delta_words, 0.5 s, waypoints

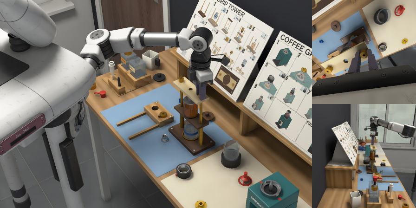R 102 1071 1383, 0 100 -1, 30 -1 -95, 19. Camera 1329, -3 62 78, 100 5 0

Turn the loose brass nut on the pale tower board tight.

R up 1 away 1 cw 13 open 15
